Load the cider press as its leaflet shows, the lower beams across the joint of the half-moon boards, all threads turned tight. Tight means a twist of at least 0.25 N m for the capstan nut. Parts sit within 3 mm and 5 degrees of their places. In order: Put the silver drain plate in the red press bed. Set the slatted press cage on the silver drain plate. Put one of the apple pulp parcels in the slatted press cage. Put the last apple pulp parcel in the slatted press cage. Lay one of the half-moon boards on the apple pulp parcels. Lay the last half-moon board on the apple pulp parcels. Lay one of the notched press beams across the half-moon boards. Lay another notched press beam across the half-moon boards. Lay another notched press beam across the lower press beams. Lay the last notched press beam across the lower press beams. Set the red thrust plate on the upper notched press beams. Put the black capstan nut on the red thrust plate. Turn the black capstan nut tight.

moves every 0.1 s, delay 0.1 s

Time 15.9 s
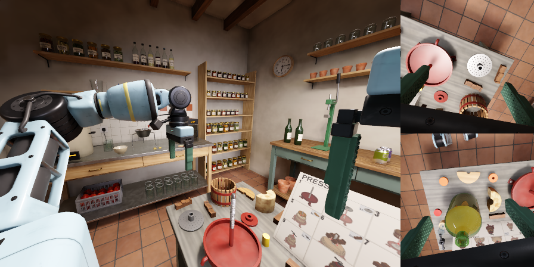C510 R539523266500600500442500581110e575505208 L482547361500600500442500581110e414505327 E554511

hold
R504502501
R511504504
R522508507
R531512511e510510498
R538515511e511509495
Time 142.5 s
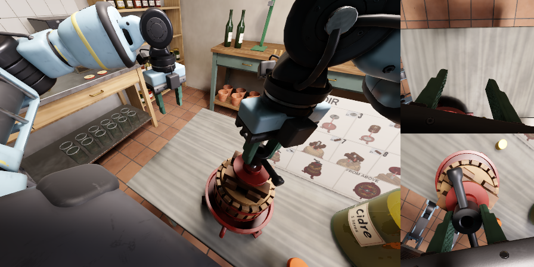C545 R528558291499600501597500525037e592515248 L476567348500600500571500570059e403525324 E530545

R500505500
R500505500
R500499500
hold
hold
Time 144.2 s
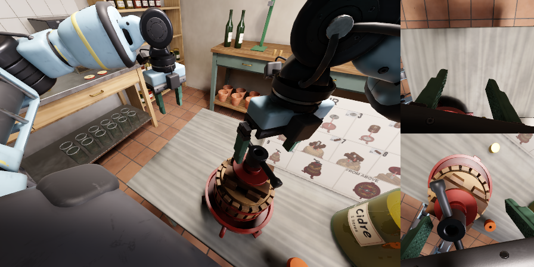C545 R533559297500600500597500525110e592517249 L476567348500600500571500570059e403525324 E530545

R526501527
R538501512
R543500495
R534500476
R518500463500500500500
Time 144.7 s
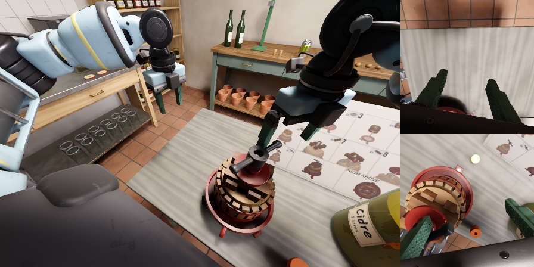C545 R551559299500600500597500525110e601519242 L476567348500600500571500570059e403525324 E530545

R497500460
R479500464e505492491
R465500479
R459501497
R463501518
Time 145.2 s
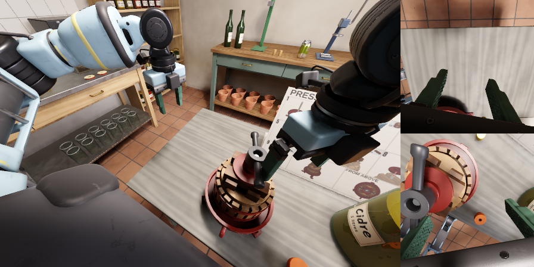C545 R539559285501600500597499525110e601517241 L476567348500600500571500570059e403525324 E530545

R474501533
R494501540
R513501539
R531501527
R541501511
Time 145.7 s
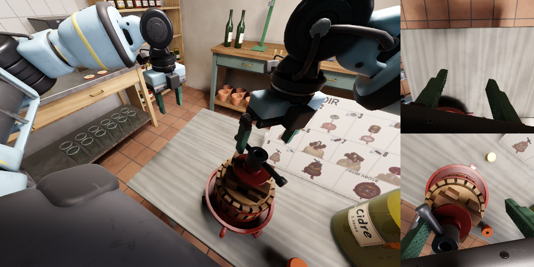C545 R542560303500600499597500525110e593518249 L476567348500600500571500570059e404525324 E530545

R541501490
R531501472
R513500461
R494500459e516495481
R475500468
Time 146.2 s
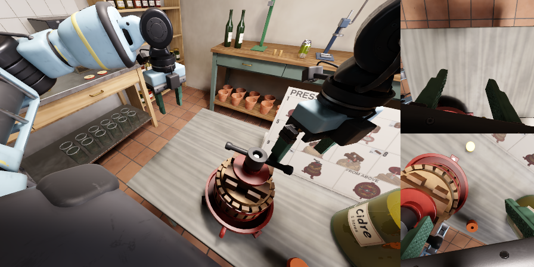C545 R551560289500600500597500525110e606519237 L476567348500600500571500570059e403525324 E530545

R463500482
R459501502
R464501521
R480501535
R498501541
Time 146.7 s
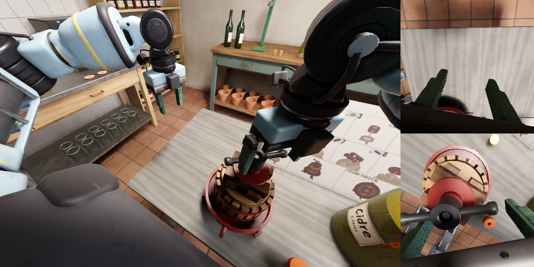C545 R534561293501600499597500525110e595517248 L476567348500600500571500570059e404525324 E530545

R518501536
R533501525
R541501505
R540501486
R528500470e530499472
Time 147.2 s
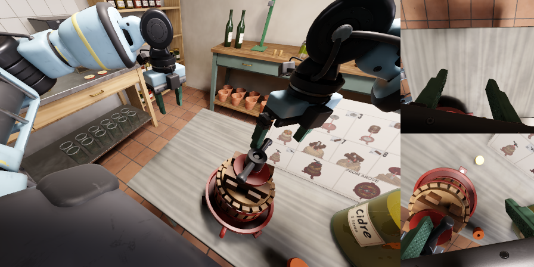C545 R549561301500600499597500525110e600520244 L476567348500600500571500570059e403525324 E530545

R511500460e525496473
R489500461
R471500469
R461500487
R459501505
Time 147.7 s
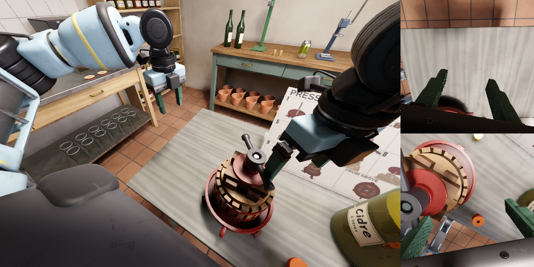C545 R542561285501600500597499525110e603518240 L476567348500600500571500570059e403525324 E530545

R468501525
R482501538
R503501541
R521501535
R536501520
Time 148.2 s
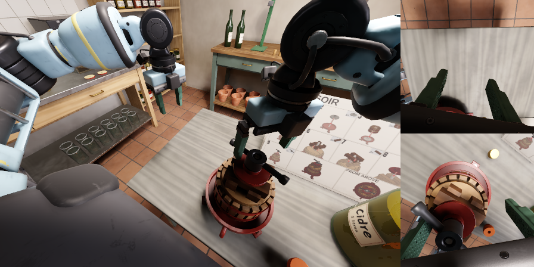C545 R537562302500600499597500525110e593519250 L476567348500600500571500570059e404525324 E530545

R542501502
R538501482e530499474
R525501466
R504500459
R485500461
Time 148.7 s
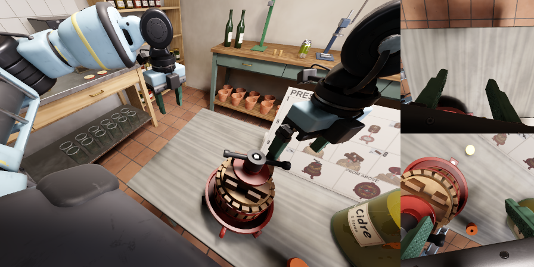C545 R552562291500600500597500525110e606519238 L476567348500600500571500570059e403525324 E530545

R469500474
R460500490
R460501509
R469501524
R485501529
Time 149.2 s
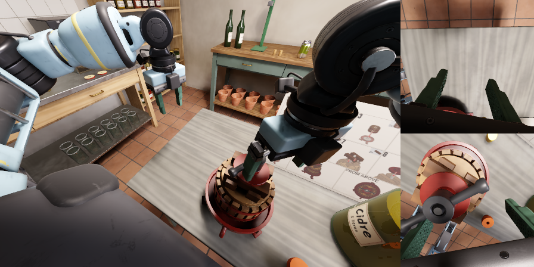C545 R534562290501600499597500525110e597517246 L476567348500600500571500570059e403525324 E530545

R498501526
R503501516
hold
hold
hold
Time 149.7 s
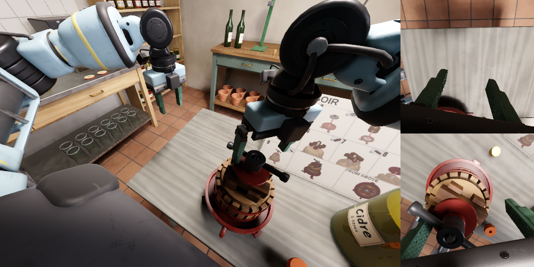C545 R534563297500600499597500525110e593518249 L476567348500600500571500570059e403525324 E530545

R500499501
R501499503501500500500
R501499505
R502500505
R502500505
R503500505
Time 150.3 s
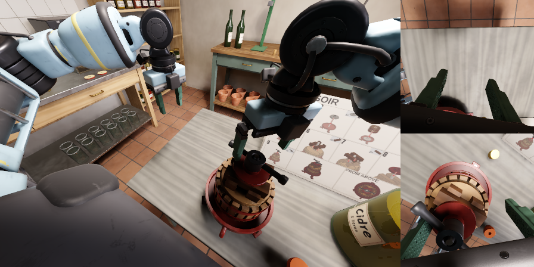C545 R534563299500600500597500525110e593518249 L476567348500600500571500570059e403525324 E530545

R504500505
R504500505
R504500504
R504500504
R505500504
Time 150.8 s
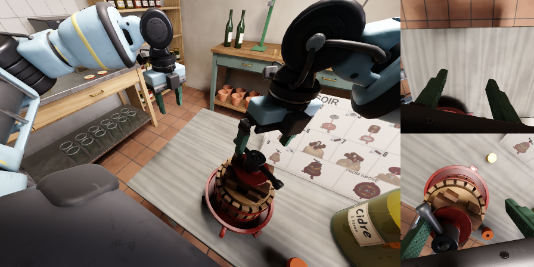C545 R536562301500600500597500525110e593519250 L476567348500600500571500570059e403525324 E530545

R505500503
R505500503
R505500503
R505500502
R505500502
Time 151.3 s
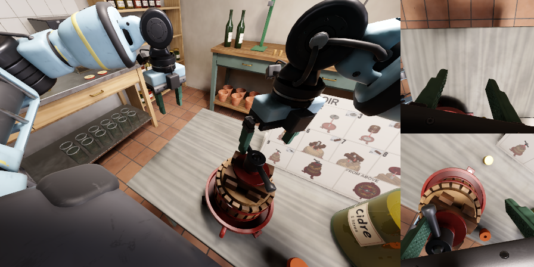C545 R539562303500600500597500525110e594519249 L476567348500600500571500570059e403525324 E530545

R506500502
R507500503
R508500503
R509500503
R510500502
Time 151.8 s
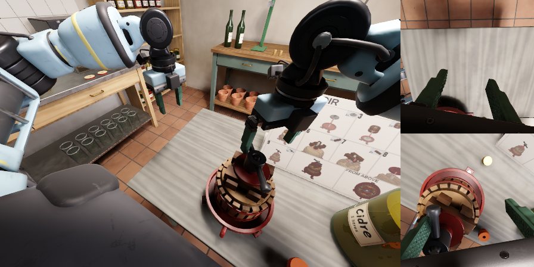C545 R540563303500600500597500526110e595520249 L476567348500600500571500570059e404525324 E530545

R511500502
R501500501500500500500
R501500502
hold
hold
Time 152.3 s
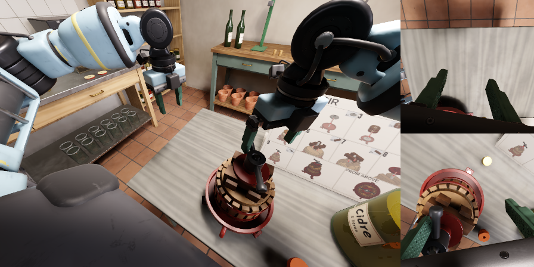C545 R540563303499600500597501526110e594520249 L476567348500600500571500570059e403525324 E530545

hold
hold
R499494500501500499500
R496487499
R495476498
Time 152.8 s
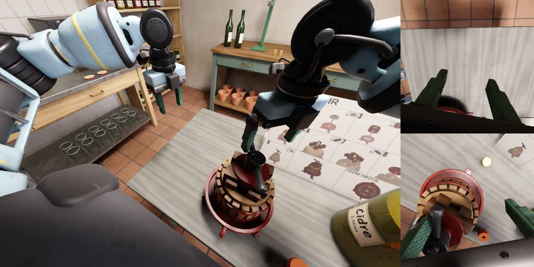C545 R539559303500600501597500525110e593518249 L476567348500600500571500570059e403525324 E530545

R498468498
R503460495
R508460490
R518475480e515486481
R528494470e528488469
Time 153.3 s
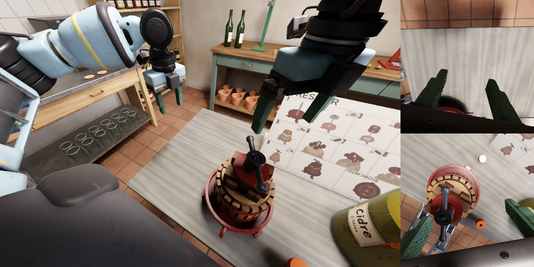C545 R543542298500600501597500526110e594509244 L476567348500600500571500570059e404525324 E530545

R533505465499501500500e534495464
R532509464e534505466
R532511464e532509466
R532512465
R532512465
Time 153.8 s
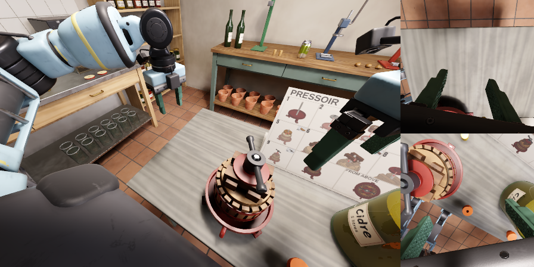C545 R560547279500600501597500525110e612511224 L476567348500600500571500570059e403525324 E530545

R531511465
R528509469
R523508474
R517506482
R511504489
